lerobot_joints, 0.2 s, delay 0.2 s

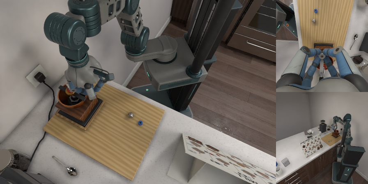R joints 0 -52 13 69 1 98 45, 457 293 1153, 0 1 -100, 99 11 0, 16, tips 0 -16 157, 16 0 157, 0 18 158, -18 0 157. Torso joints 579. Base. Camera 377 648 1699, -13 -49 -87, -97 24 1
{"j1.pos": 0.3, "j2.pos": -52.1, "j3.pos": 12.9, "j4.pos": 69.1, "j5.pos": 1.1, "j6.pos": 97.7, "j7.pos": 44.6, "grip.pos": 10, "thumb_x.pos": 0.0, "thumb_y.pos": -16.4, "thumb_z.pos": 157.2, "index_x.pos": 16.5, "index_y.pos": 0.0, "index_z.pos": 156.8, "middle_x.pos": 0.0, "middle_y.pos": 18.3, "middle_z.pos": 157.7, "ring_x.pos": -18.4, "ring_y.pos": 0.0, "ring_z.pos": 157.0, "t1.pos": 579.4, "forward.pos": 0.0, "left.pos": 0.0, "turn_left.pos": 0.0}

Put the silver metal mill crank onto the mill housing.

{"j1.pos": 2.6, "j2.pos": -43.2, "j3.pos": 18.5, "j4.pos": 60.7, "j5.pos": 1.1, "j6.pos": 100.8, "j7.pos": 32.7, "grip.pos": 1, "thumb_x.pos": 0.0, "thumb_y.pos": -0.8, "thumb_z.pos": 148.9, "index_x.pos": -5.9, "index_y.pos": 0.0, "index_z.pos": 143.6, "middle_x.pos": 0.0, "middle_y.pos": -6.9, "middle_z.pos": 143.0, "ring_x.pos": 4.6, "ring_y.pos": 0.0, "ring_z.pos": 143.5, "t1.pos": 579.5, "forward.pos": -0.1, "left.pos": 0.0, "turn_left.pos": 0.0}
